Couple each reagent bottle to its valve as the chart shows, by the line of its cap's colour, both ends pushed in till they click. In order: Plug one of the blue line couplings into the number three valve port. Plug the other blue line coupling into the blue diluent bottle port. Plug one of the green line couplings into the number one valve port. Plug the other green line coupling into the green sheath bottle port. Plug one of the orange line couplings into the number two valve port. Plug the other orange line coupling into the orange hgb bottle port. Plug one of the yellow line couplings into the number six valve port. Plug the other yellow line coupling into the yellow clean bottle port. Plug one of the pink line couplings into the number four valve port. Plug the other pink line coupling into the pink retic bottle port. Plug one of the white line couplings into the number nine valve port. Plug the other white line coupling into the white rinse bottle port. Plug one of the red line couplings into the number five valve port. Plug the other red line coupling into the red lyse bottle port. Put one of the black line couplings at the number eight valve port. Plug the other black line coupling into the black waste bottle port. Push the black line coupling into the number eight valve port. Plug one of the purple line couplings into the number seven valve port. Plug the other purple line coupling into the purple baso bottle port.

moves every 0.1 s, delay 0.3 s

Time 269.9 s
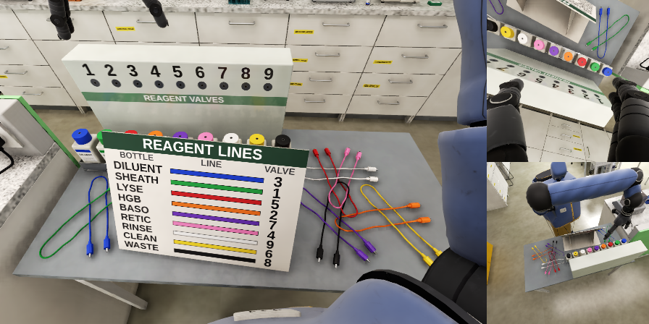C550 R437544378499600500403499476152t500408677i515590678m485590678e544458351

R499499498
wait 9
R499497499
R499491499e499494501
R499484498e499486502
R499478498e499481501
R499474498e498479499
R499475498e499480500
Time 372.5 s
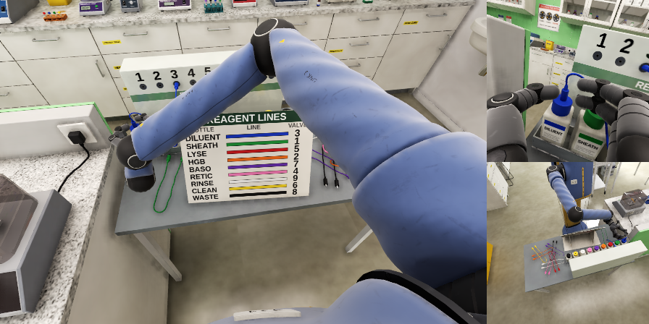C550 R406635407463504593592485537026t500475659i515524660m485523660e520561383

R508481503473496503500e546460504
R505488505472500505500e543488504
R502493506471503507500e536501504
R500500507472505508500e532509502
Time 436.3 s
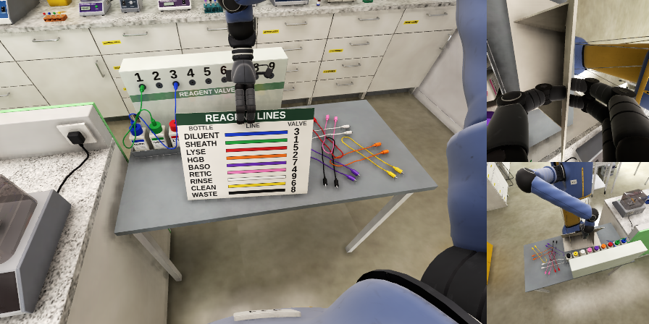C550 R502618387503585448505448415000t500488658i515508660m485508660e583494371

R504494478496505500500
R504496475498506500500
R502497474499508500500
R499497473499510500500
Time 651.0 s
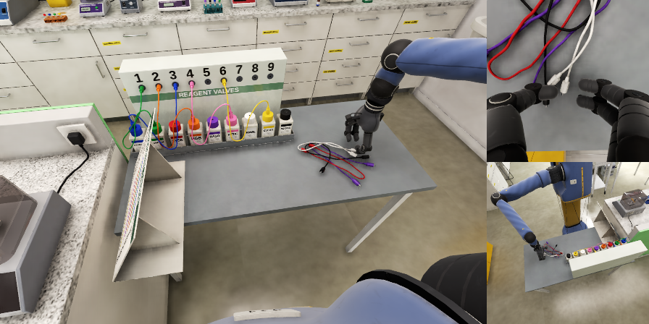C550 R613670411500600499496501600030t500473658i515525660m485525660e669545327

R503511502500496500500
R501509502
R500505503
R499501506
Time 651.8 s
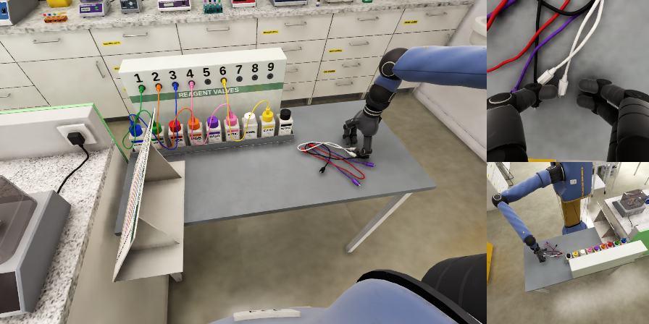C550 R616677415500600500488500599030t500473658i515525660m485525660e666547330

R499499508
R499499507
R499500505
R499501503t500501499e496499505
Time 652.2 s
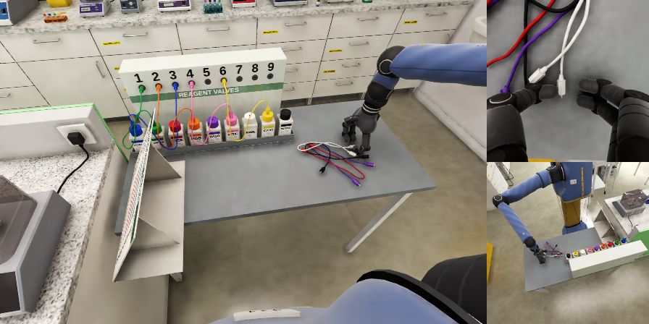C550 R616677418500600500488500599030t500473659i515525660m485525660e665547332

R499501501
R500501500
R500500499
Rt500500501
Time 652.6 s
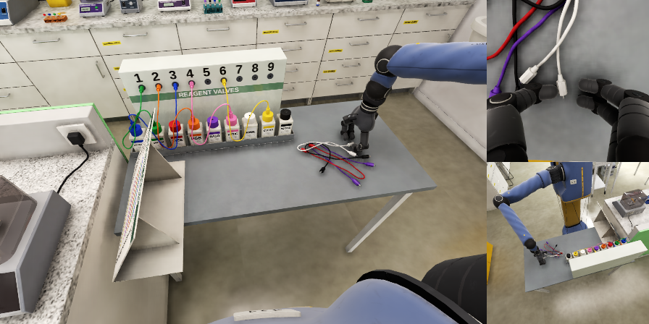C550 R616677421500600500488500599030t500473659i515525660m485525660e663546335

Rt500499501i500501501m500501501
hold
hold
R498499498500497500500
R496499497500493500500m500501501
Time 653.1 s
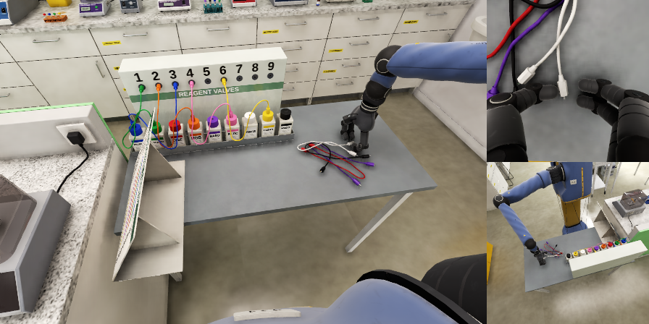C550 R616678422500600500488500599029t500474658i515525659m485525659e663546335

R494499496500488500500i500501501
R493499496500485500500
R493499496500483500500
R493498496500483499500i500501501e497497504
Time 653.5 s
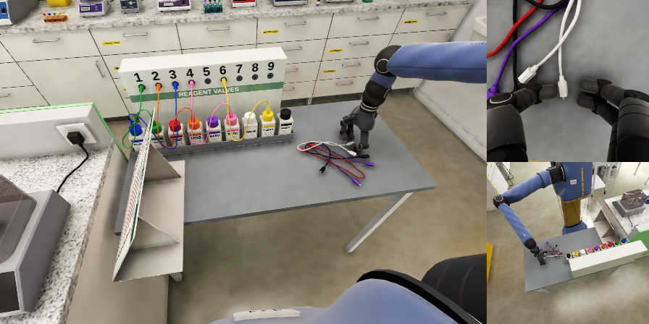C550 R615677421500600500483500598030t500473658i515525660m485525660e663546335

R494498496500487499500e496498504
R495499497500491500500e497499503
hold
R499499498500499500500
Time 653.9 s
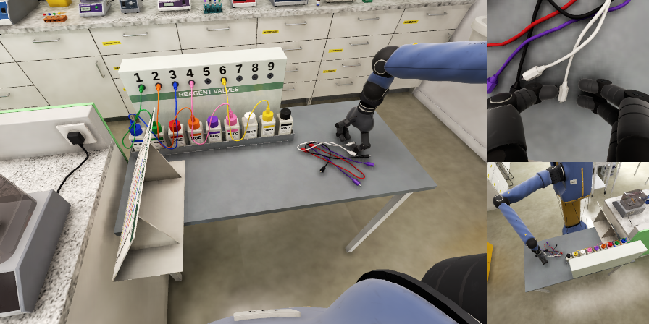C550 R613678420500600500459500591030t500473659i515526660m485526660e663545335

R499499498i500500499
hold
Rt500504500i500495500m500495500
R500498499500502500500t500505500
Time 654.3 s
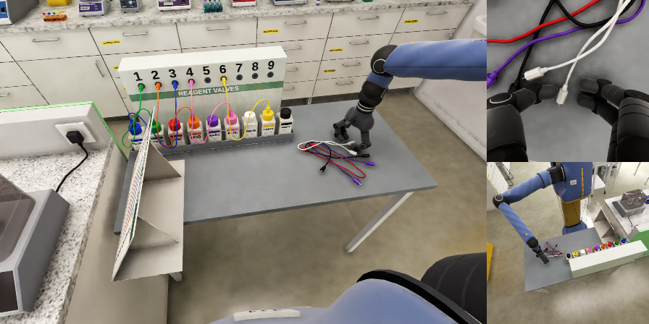C550 R611676420500600500452500588031t500473659i515526660m485526660e662543335

R501498498500505500500m500495500
Rt500503500i500495500m500495500
R499498499t500503500i500495500m500495500
Ri500495500m500495500
Rt500504500i500495500m500495500
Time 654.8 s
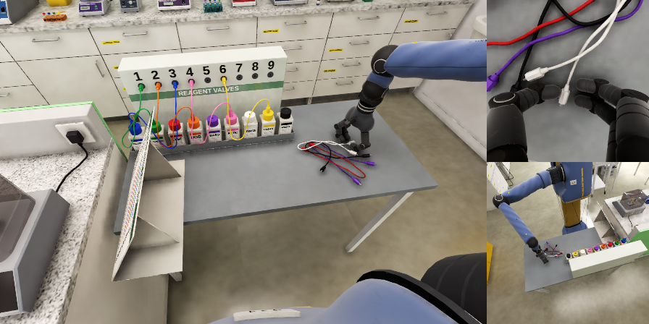C550 R612676419500600500456500590021t500477659i515521660m485521660e663543335

Rt500504500i500495500m500495500
Rt500504500i500495500m500495500
Rt500504500i500495500m500495500
Rt500499499i500494499m500500499
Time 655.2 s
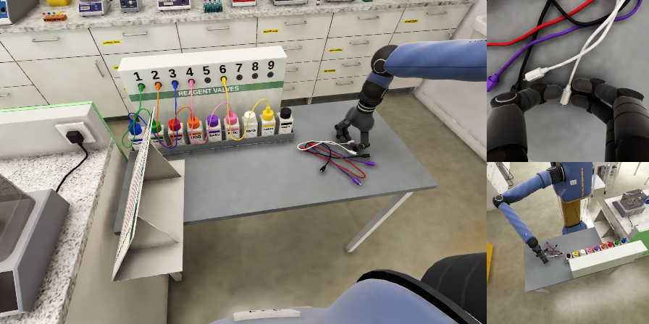C550 R612676419500600500456500590013t500480659i515516660m485515660e662543335

Ri500494499
Rt500504498i500497498m500496498
Rt500510496i500495497m500492497
Rt500514493i500493494m500489495
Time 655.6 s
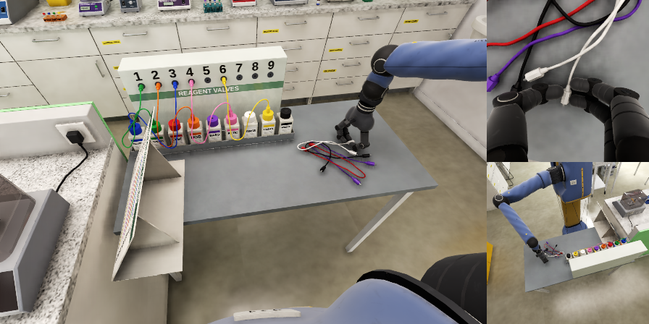C550 R612676419500600500456500590009t500481659i515511661m485514660e662543335

Rt500513493i500491495m500489495
hold
Ri500491495
Rt500512493
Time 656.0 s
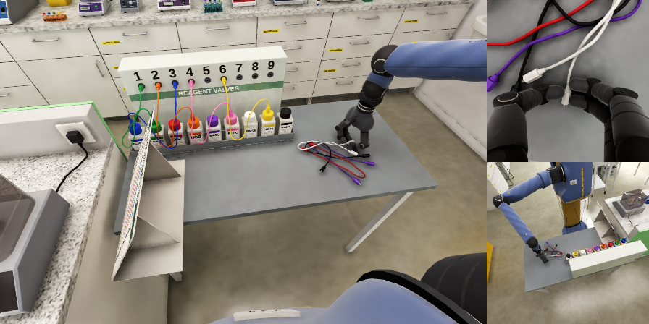C550 R612676419500600500456500590005t500483658i515510660m485512660e662543335

R500496499m500489494
R500494499
R499492499
R499489499
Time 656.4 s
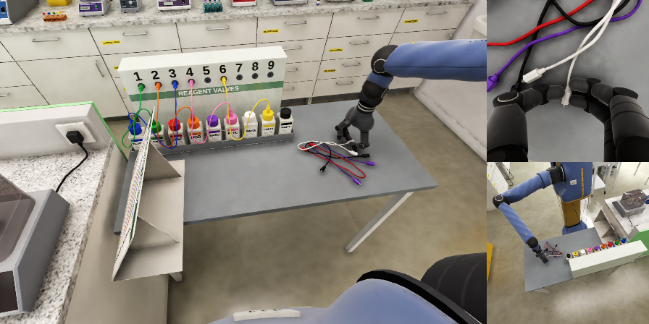C550 R612676419500600500456500590005t500484658i515510660m485512660e663543335

R499487498
R499488498
R499491499
R499494500
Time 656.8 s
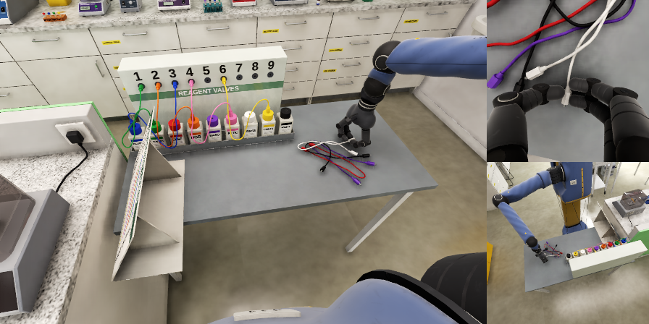C550 R612673419500600500456500590005t500484658i515510660m485512660e663543334

hold
hold
R500498498
hold
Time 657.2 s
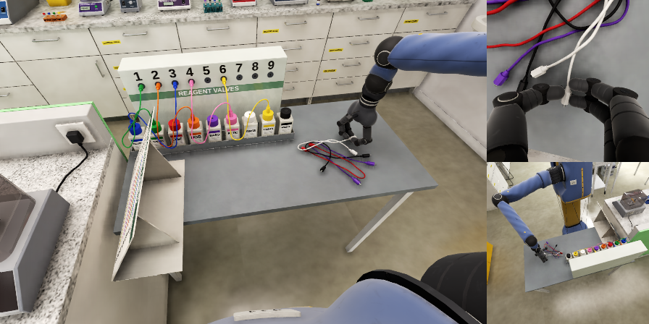C550 R612670419500600500456500590005t500484658i515510660m485512660e664542334

hold
R499498499
hold
hold
hold
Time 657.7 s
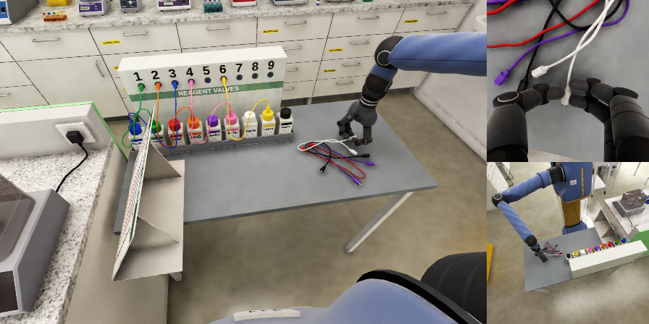C550 R612670419500600500456500590005t500484658i515510660m485512660e664542333

hold
R499497499
R499496499
R500492499
R500487499
R499479498501497499500
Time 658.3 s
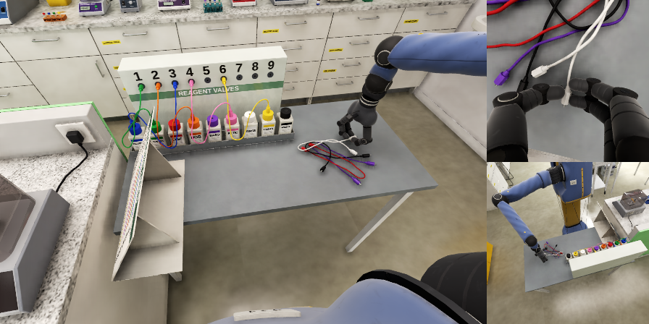C550 R612670419500600500456500590005t500484658i515510660m485512660e664542333

R499469498503493498500e504491494
R500459498505489497500e507487489
R499452499506485496500e509488486
R499449498507482495500e511492483
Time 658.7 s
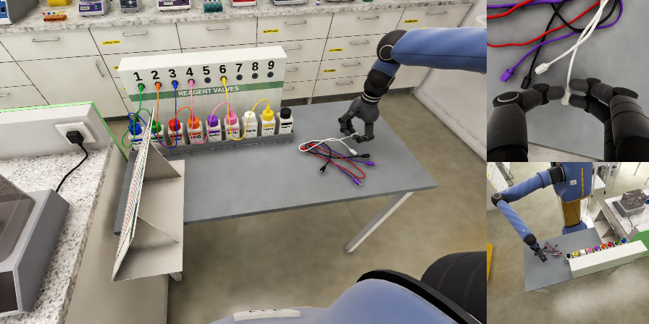C550 R612665419500600501454499589005t500484658i515510660m485512660e665541332

R499447498509480496500e514494478
R500447498509480497500e516498475
R500446498509480497500e516500474
R500447498510480498500e516502472
